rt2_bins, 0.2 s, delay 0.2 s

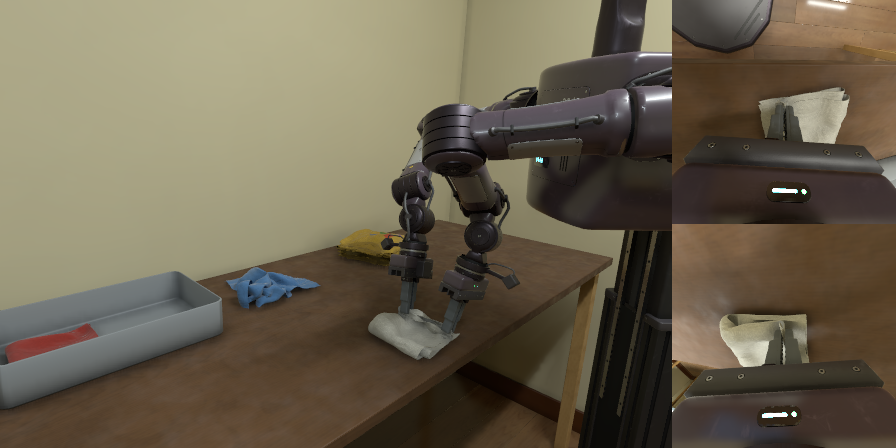R 351 -152 834, 11 29 -95, -73 -63 -27, 4. L 274 -73 830, 29 8 -95, 73 63 28, 2. Base. Camera 539 782 1271, -2 -97 -25, -100 2 2

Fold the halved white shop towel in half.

0 129 128 129 128 128 128 228 128 128 129 128 128 128 215 128 128 128
